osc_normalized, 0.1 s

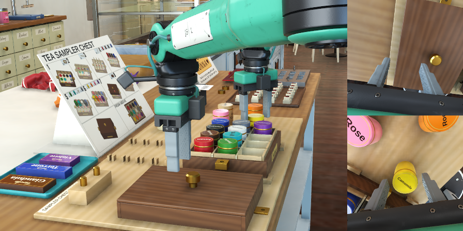R 464 -187 74, 0 0 -100, -70 -71 0, 61. L 510 348 132, 0 0 -100, -1 -100 0, 55. Base. Camera 231 1196 451, 31 -92 -26, -95 -31 -3

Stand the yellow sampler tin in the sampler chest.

[0.000, 0.000, -0.011, 0.000, 0.000, 0.000, -0.11, 0.000, 0.000, 0.000, 0.000, 0.000, 0.000, 0.00, 0.000, 0.000, 0.000]
